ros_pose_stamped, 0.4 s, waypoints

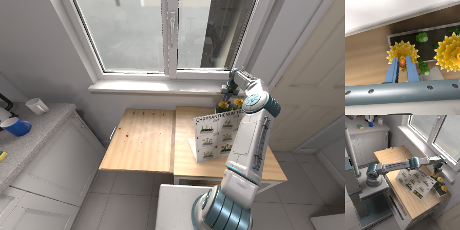R 753 -208 186, 15 -3 -99, -17 -99 1, 14. Base. Head 3 46. Camera 4 154 769, 70 3 -72, 5 -100 0
pose: {position: {x: 0.7528, y: -0.2079, z: 0.1856}, orientation: {x: 0.994, y: -0.083, z: 0.076, w: 0.009}}
gripper: {position: 0.0140}
base: {forward: 0.0000, left: 0.0000, turn_left: 0.000}
head: {pan: 0.049, tilt: 0.798}

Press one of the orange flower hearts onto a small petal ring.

pose: {position: {x: 0.7547, y: -0.2078, z: 0.1813}, orientation: {x: 0.994, y: -0.083, z: 0.077, w: 0.009}}
gripper: {position: 0.0000}
